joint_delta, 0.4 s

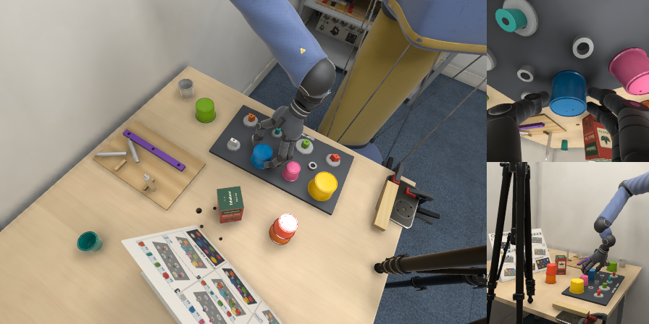R joints 52 84 -98 134 -65 -62 104, 375 -568 60, 26 -41 -88, 84 55 -1, 67, tips 0 -45 177, 15 45 178, -15 44 178. Torso joints 771. Base. Camera 831 -669 783, -49 4 -87, -4 100 7

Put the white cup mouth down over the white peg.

R515512517524438517548505t500497500i500502500m500503500 B500500500
